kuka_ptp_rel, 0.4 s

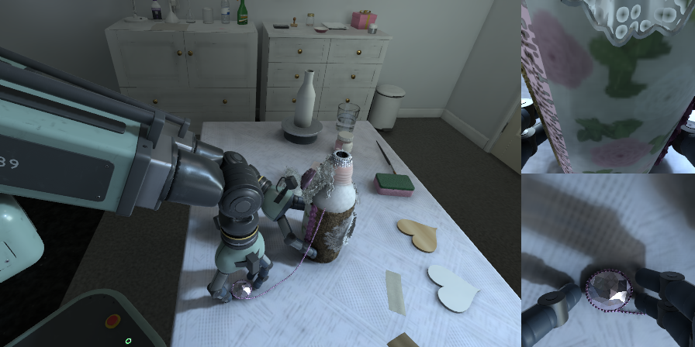R joints 37 64 8 0 -63 -23, 362 -402 767, 1 -1 -100, 97 -24 1, 44, tips 0 -31 145, 12 30 146, -12 30 146. L joints -41 63 267 88 -33 -14, 556 -455 792, 19 -90 -39, -98 -21 0, 88, tips 0 54 146, 12 -51 147, -12 -51 147. Torso joints 690. Camera 137 -611 1274, 63 49 -60, 64 -77 4

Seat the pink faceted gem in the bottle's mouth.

R: GRIP(15.7)
R: SET_thumb({thumb_x 0.0, thumb_y 5.3, thumb_z -1.2})
R: SET_index({index_x 0.0, index_y -4.8, index_z -0.4})
R: SET_middle({middle_x 0.0, middle_y -4.6, middle_z 0.0})
L: GRIP(72.5)
